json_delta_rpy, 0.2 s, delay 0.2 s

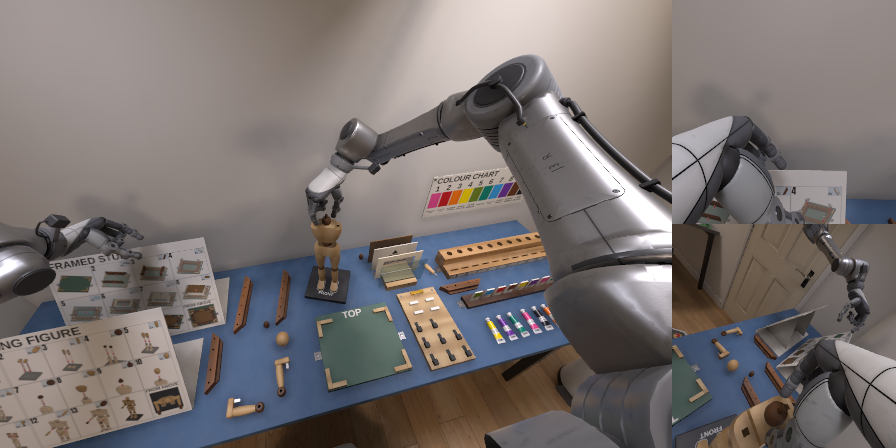R 669 -110 339, 0 0 -100, -32 95 0, 24, tips 14 22 134, 16 79 136, 7 47 80, -11 43 71. L 671 377 341, 15 -56 -81, -96 -28 2, 34, tips 13 -16 134, 17 -86 136, 7 -47 80, -11 -43 71. Base. Head -13 42. Camera 139 -17 804, 72 -17 -67, -23 -97 0

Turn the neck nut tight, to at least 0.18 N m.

{"right": {"index": {"index_x": 0.1, "index_y": -1.4, "index_z": 0.0}}}
